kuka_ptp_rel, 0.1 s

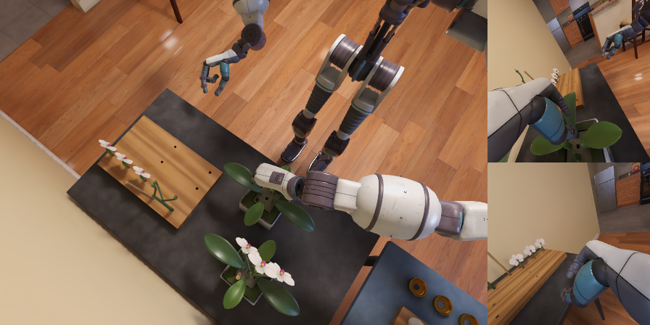R joints -45 59 -6 130 -41 -57 168, 342 -427 134, 74 27 -62, 34 -94 1, 12, tips 21 35 153, 23 81 155, 9 54 93. L joints 71 42 -86 110 77 -43 -10, 548 -29 230, -2 -10 -100, -27 96 -9, 12, tips 22 -35 154, 23 -81 155, 9 -54 93. Torso joints 567. Base. Camera 786 57 1147, -26 -19 -95, -59 81 0

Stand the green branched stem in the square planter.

R: GRIP(12.1)
L: PTP_REL {A1 0.00, A2 -1.20, A3 0.74, A4 -0.90, A5 -0.87, A6 -0.51, A7 4.56}
